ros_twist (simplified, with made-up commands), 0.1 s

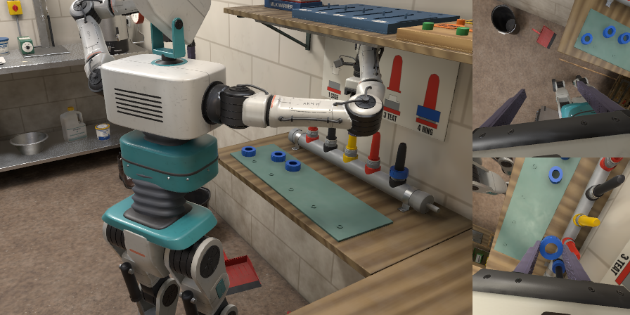R 412 -449 218, -1 1 -100, 98 -22 -1, 53. L 328 196 325, 0 0 -100, 0 -100 0, 128. Base. Camera -879 -827 718, 76 49 -42, 54 -84 -1

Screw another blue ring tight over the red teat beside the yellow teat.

right_twist: {linear: {x: 0.184, y: -0.124, z: 0.005}, angular: {x: 0.06, y: 0.04, z: 0.59}}
right_gripper: {position: 0.046}
left_twist: {linear: {x: 0.000, y: 0.000, z: 0.000}, angular: {x: 0.00, y: 0.00, z: 0.00}}
left_gripper: {position: 0.128}
cmd_vel: {linear: {x: 0.000, y: 0.000}, angular: {z: 0.00}}
